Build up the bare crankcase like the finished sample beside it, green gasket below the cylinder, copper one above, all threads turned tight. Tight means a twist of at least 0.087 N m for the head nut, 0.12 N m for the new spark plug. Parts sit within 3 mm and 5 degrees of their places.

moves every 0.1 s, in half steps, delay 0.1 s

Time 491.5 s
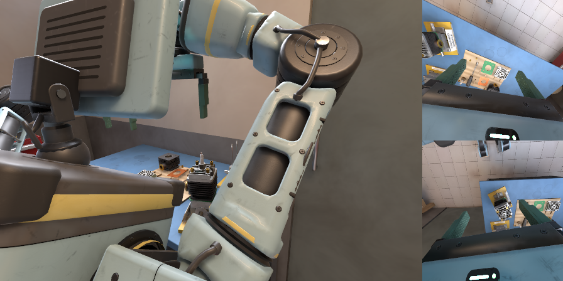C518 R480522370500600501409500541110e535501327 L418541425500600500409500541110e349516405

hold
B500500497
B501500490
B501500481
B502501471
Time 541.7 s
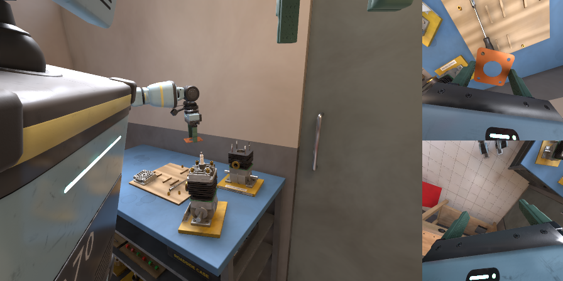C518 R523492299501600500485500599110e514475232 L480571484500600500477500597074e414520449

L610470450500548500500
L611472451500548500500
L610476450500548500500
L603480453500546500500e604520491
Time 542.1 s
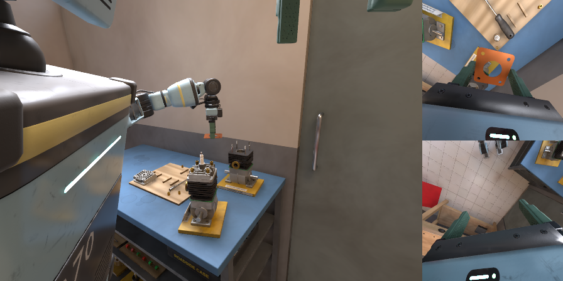C518 R523492299501600500485500599110e514475232 L502565475500600500510500600074e430527451

L594482457500542500500
L582490462501536498500
L569504468501530498500
L543520481500518500500
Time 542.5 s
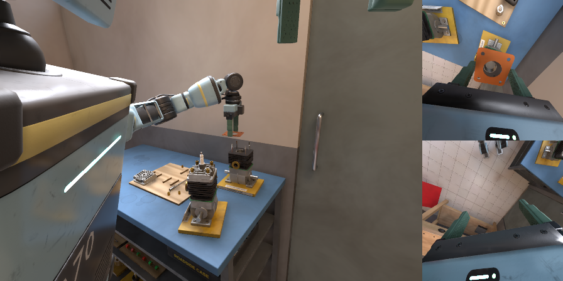C518 R523492299501600500485500599110e514475232 L524561465500600500543500590074e454531447

L520534493500508500500
L505532499
L500524500
L498512499
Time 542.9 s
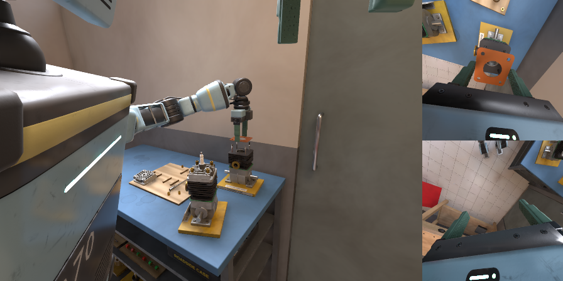C518 R523492299501600500485500599110e514475232 L529567463500600500549500587074e456533447

hold
hold
hold
hold
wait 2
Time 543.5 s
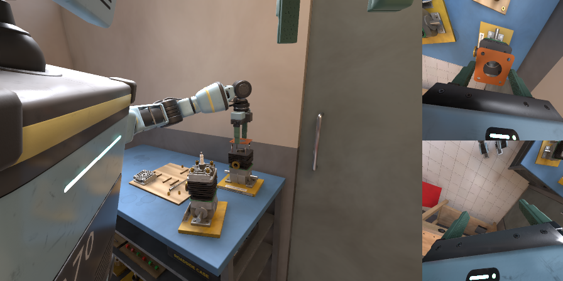C518 R523492299500600500485500599110e514475232 L529568463500600500549500587074e455533447

L500502500
L499504502
L499508502
L499508502
L500508500
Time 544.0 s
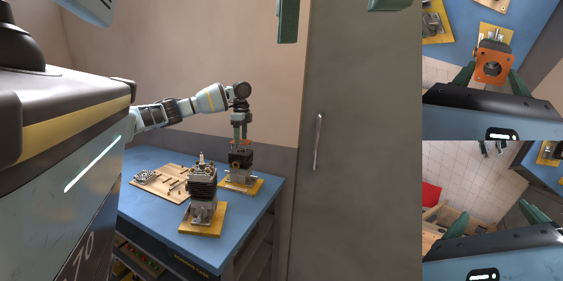C518 R523492299500600500485500599110e514475232 L529570463500600500549500587074e455533447

L500510500
L500512500
L500510500
L500510500
